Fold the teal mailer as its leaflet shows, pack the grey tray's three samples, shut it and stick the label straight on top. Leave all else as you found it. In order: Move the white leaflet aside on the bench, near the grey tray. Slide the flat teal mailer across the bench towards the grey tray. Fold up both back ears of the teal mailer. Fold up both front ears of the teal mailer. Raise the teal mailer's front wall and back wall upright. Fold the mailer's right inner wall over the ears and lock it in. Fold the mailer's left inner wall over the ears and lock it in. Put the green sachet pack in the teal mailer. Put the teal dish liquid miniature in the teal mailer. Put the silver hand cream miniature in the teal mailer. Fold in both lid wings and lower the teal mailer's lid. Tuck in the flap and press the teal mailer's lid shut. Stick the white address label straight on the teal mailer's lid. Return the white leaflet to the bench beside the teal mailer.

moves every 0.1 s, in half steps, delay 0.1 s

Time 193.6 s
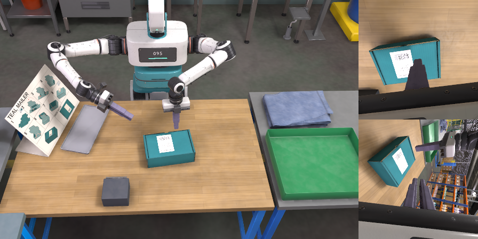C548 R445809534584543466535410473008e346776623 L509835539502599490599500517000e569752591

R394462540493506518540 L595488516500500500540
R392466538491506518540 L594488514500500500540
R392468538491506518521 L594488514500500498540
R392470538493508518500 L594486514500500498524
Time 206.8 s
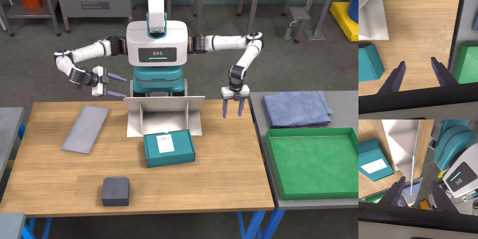C548 R442788560566564539497450586070e364772595 L576826550502599489599500516070e607764625

hold
hold
hold
hold
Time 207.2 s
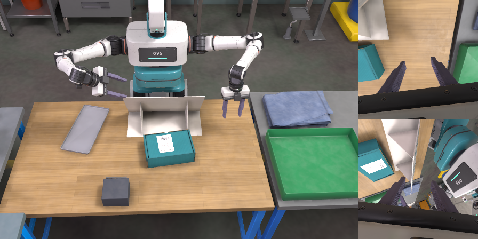C548 R442788560566564539497449586070e364772595 L576826550502599490599500516070e607764625

hold
hold
hold
hold
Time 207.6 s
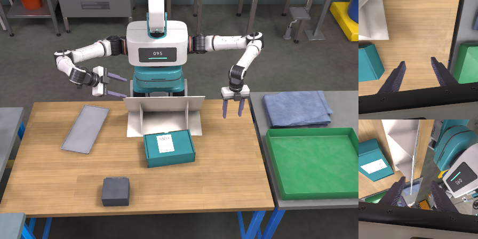C548 R442788560566564539497450586070e364772595 L576826550502599490599500516070e607764625

done
